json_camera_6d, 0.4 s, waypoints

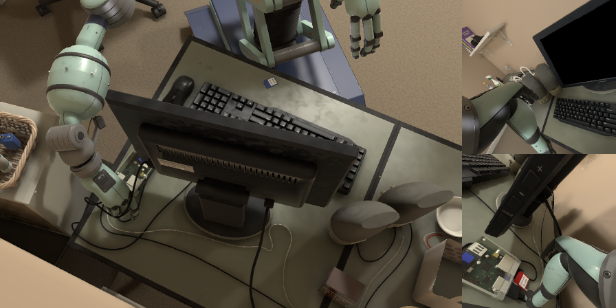R -255 110 1237, -10 46 88, 77 60 -23, 48, tips 17 6 122, 14 94 124, 7 44 74, -10 40 66. L 224 -245 1062, 2 35 94, -33 -88 34, 96, tips 15 12 123, 21 -106 124, 4 -106 125, -13 -107 122. Camera 1240, -2 -35 -94
{"right": {"position": [-0.255, 0.110, 1.237], "rotation": [0.628, -0.656, 0.418, 0.771, 0.595, -0.225], "gripper": 0.048, "thumb": [0.017, 0.006, 0.122], "index": [0.014, 0.094, 0.124], "middle": [0.007, 0.044, 0.074], "ring": [-0.010, 0.040, 0.066]}, "left": {"position": [0.224, -0.245, 1.062], "rotation": [-0.943, 0.317, -0.102, -0.333, -0.880, 0.339], "gripper": 0.096, "thumb": [0.015, 0.012, 0.123], "index": [0.021, -0.106, 0.124], "middle": [0.004, -0.106, 0.125], "ring": [-0.013, -0.107, 0.122]}}

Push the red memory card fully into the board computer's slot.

{"right": {"position": [-0.255, 0.111, 1.237], "rotation": [0.628, -0.656, 0.418, 0.771, 0.595, -0.225], "gripper": 0.072, "thumb": [0.015, -0.012, 0.123], "index": [0.016, 0.106, 0.124], "middle": [0.007, 0.044, 0.074], "ring": [-0.010, 0.040, 0.066]}, "left": {"position": [0.224, -0.245, 1.062], "rotation": [-0.943, 0.317, -0.102, -0.333, -0.880, 0.340], "gripper": 0.096, "thumb": [0.015, 0.012, 0.123], "index": [0.021, -0.106, 0.124], "middle": [0.004, -0.106, 0.125], "ring": [-0.013, -0.107, 0.122]}}
